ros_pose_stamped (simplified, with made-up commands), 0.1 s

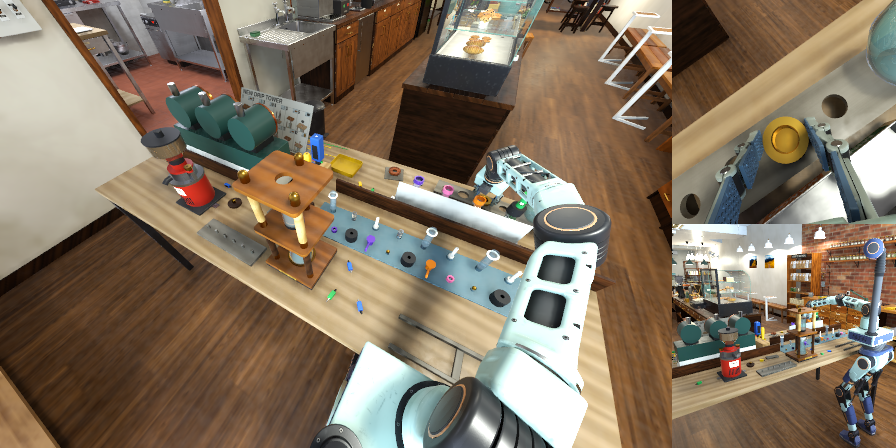R 844 -33 70, 47 -19 -86, -38 -92 0, 57. Base. Head 30 52. Camera -14 172 713, 54 31 -79, 49 -87 0
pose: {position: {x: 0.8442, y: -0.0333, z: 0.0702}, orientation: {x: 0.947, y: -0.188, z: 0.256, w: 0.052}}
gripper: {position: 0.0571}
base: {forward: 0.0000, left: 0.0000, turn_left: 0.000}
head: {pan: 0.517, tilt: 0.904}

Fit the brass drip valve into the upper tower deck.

pose: {position: {x: 0.8444, y: -0.0333, z: 0.0846}, orientation: {x: 0.946, y: -0.188, z: 0.258, w: 0.052}}
gripper: {position: 0.0457}
base: {forward: 0.0000, left: 0.0001, turn_left: 0.000}
head: {pan: 0.515, tilt: 0.904}
